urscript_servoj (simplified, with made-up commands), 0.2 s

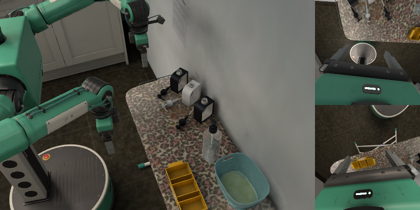R joints -9 118 15 129 115 -76 42, 400 -370 1058, 0 0 -100, 0 100 0, 110. L joints 101 18 -86 90 -80 98 -107, 575 11 1079, 0 0 -100, 0 -100 0, 110. Torso joints 599. Base. Camera 485 -1051 1882, 9 69 -72, 98 -19 -6
right: servoj([-0.1634, 2.0651, 0.2606, 2.2522, 2.0026, -1.3248, 0.7327])
right: rq_move(0)
left: servoj([1.7601, 0.3113, -1.4926, 1.5639, -1.3899, 1.7075, -1.8692])
left: rq_move(0)
set_torso([0.599])
set_base([0.000, 0.000, 0.0000])

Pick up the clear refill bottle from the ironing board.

right: servoj([-0.1576, 2.0636, 0.2596, 2.2557, 2.0040, -1.3275, 0.7348])
left: servoj([1.7613, 0.3137, -1.4913, 1.5687, -1.3885, 1.7082, -1.8664])
set_base([0.035, -0.034, 0.0608])
